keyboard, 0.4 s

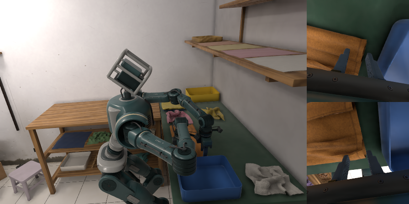R 106 672 899, -2 99 11, 1 11 -99, 41. L 237 670 904, -1 99 11, 1 11 -99, 39. Base. Camera 723, -3 36 93, 100 7 0

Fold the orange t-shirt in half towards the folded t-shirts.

R> f14 i1 L> d1 f15 s4
